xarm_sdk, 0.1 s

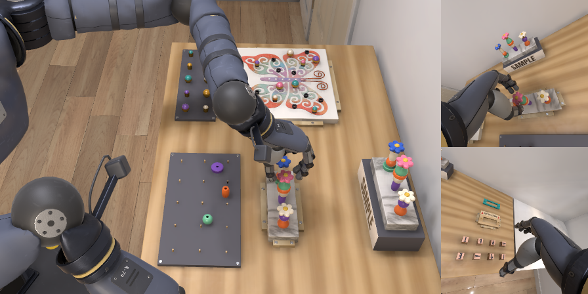R 587 -186 243, 0 0 -100, 100 0 0, 96, tips 15 -12 123, 21 106 124, 4 106 125, -13 107 122, -28 104 102. L 627 232 104, 1 -1 -100, -77 -63 0, 36, tips 14 -22 125, 24 -72 125, 6 -72 125, -10 -40 66, -21 -39 59. Camera 782 -426 890, -28 62 -73, 91 41 0
right.set_servo_cartesian([587.3, -185.6, 243.1, -179.9, 0.0, 90.0])
right.set_gripper_position(850)
right.move_thumb(15.0, -12.0, 123.1)
right.move_index(21.1, 105.6, 124.2)
right.move_middle(4.0, 106.3, 125.3)
right.move_ring(-12.5, 106.7, 121.6)
right.move_little(-28.2, 104.4, 102.2)
left.set_servo_cartesian([626.6, 232.0, 103.5, 179.9, -0.6, -50.7])
left.set_gripper_position(316)
left.move_thumb(14.4, -21.6, 124.5)
left.move_index(23.7, -72.0, 125.1)
left.move_middle(6.1, -72.5, 125.4)
left.move_ring(-9.6, -40.4, 65.8)
left.move_little(-21.5, -39.3, 58.6)

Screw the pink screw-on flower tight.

right.set_servo_cartesian([587.4, -185.4, 243.2, -180.0, 0.0, 90.0])
left.set_servo_cartesian([626.3, 232.4, 102.7, 180.0, -0.1, -23.5])
left.set_gripper_position(303)
left.move_thumb(15.0, -24.5, 124.5)
left.move_index(23.7, -70.0, 125.1)
left.move_middle(6.1, -70.0, 125.4)
left.move_ring(-9.6, -40.4, 66.1)
left.move_little(-21.3, -39.4, 58.6)
